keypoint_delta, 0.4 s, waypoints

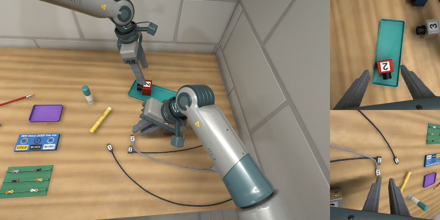R -31 558 252, -52 85 7, -85 -52 10, 18. L -32 540 489, 27 96 0, -4 1 -100, 76. Camera 660, 8 85 51, 100 -10 0

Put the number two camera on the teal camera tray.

R503492500498499501499498501 L499492500500499500500500500
